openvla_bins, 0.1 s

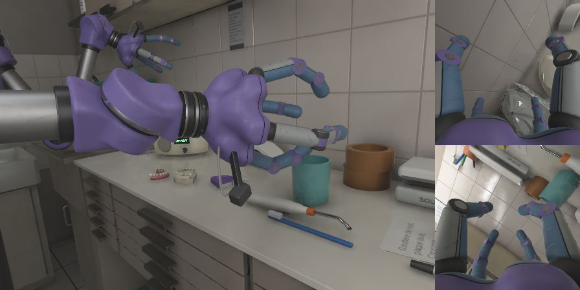R 143 -39 449, 92 0 39, -36 -38 85, 81, tips 0 -56 179, 45 0 179, 0 45 179, -45 0 179. L -211 -299 1121, 82 42 38, 34 18 -93, 195, tips 0 110 179, 110 0 179, 0 -110 179, -110 0 179. Camera 258, -6 -98 -21

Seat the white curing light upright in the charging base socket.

128 130 130 118 133 131 85 128 131 127 125 128 127 128 125 127 131 128 127 128 128 128 128 128 128 255 128 128 128 128 128 128 128 128 128 128 128 128
